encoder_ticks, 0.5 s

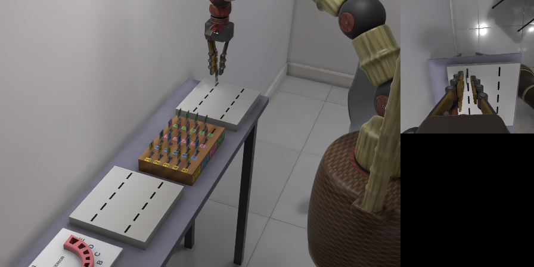R joints 15 47 21 54 0 58 58, 768 -202 95, -1 0 -100, -96 -28 1, 16. Torso joints 282. Base. Camera -365 1246 1083, 52 -63 -57, -76 -65 3
2223,2584,2281,2667,2046,2707,2710,16,282,0,0,2048

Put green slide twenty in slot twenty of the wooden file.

2221,2580,2285,2671,2042,2700,2714,0,282,0,0,2048
